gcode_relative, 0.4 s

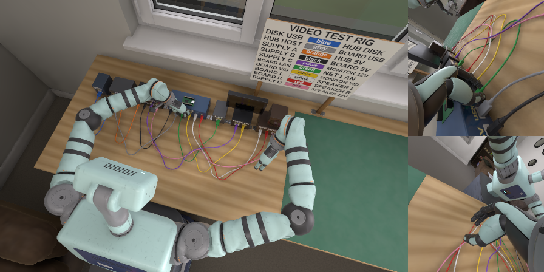R 470 -401 903, 0 0 -100, -84 54 0, 30, tips 13 18 104, 20 60 105, 6 61 105. L 642 0 794, 7 0 -100, 6 100 0, 7, tips 14 -30 104, 21 -49 105, 6 -52 106. Base. Camera 174 -251 1792, 36 11 -93, 26 -96 -1

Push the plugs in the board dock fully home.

T1 G91 G1 X0.0 Y0.0 Z0.0 A0.0 B0.0 C0.0 S30.1
T2 G91 G1 X2.1 Y-0.3 Z-2.2 A0.0 B0.0 C0.0 S0.0
